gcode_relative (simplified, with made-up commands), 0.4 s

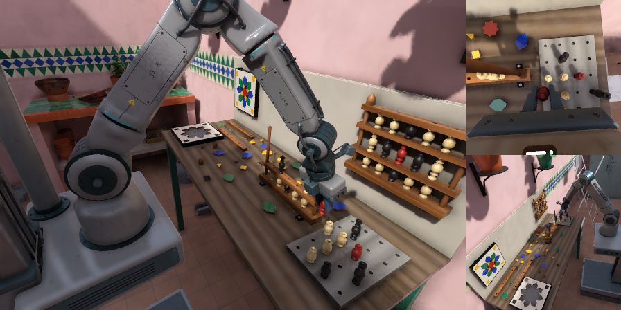R 548 -224 133, 34 -4 -94, -11 -99 0, 21. Base. Camera 48 -505 564, 50 73 -48, 83 -56 1

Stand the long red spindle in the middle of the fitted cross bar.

G91 G1 X8.8 Y93.6 Z10.6 A0.0 B0.0 C0.0 S0.4
